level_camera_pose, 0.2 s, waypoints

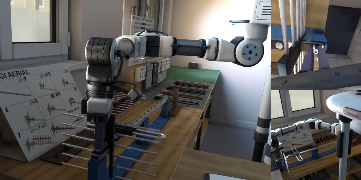R -72 272 619, 0 100 1, -2 1 -100, 12. Base. Camera 410, 1 21 98, 100 -6 0
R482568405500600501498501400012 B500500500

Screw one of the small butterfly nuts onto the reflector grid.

R482569405500600501498501400000
